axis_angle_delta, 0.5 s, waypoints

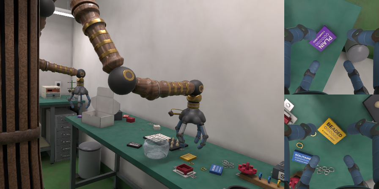R 603 -495 910, 0 0 -100, 100 4 0, 93, tips 0 -56 179, 56 0 179, 0 56 179, -56 0 179. L 465 574 910, 0 0 -100, -89 46 0, 92, tips 0 56 179, 56 0 179, 0 -56 179, -56 0 179. Base. Camera -260 -1122 1270, 64 76 -12, 77 -63 6

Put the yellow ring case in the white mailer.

right position: 0.2 0.1 -6.0; rotation: -0.96 -0.19 -0.20 0.1; gripper: 9.3; thumb: 0.0 0.0 0.0; index: 0.0 0.0 0.0; middle: 0.0 0.0 0.0; ring: 0.0 0.0 0.0
left position: 1.1 -3.3 -4.7; gripper: 9.3; thumb: 0.0 0.0 0.0; index: 0.0 0.0 0.0; middle: 0.0 0.0 0.0; ring: 0.0 0.0 0.0
base: 0.0 0.0 0.0
